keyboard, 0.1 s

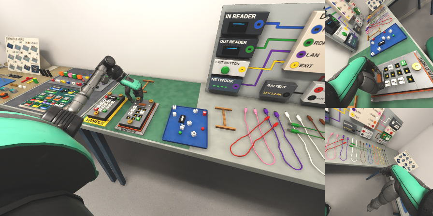R 478 142 -78, -1 100 0, 79 1 61, 96, tips 15 -12 123, 21 106 124, 4 106 125, -13 107 122, -28 104 102. L -151 421 569, 0 100 0, -100 0 3, 14, tips 15 -26 124, 15 -67 125, 7 -44 74, -9 -40 65, -21 -39 59. Base. Camera 505, -2 64 77, 100 3 0

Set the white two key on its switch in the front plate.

L> d15 f2 s2 q8
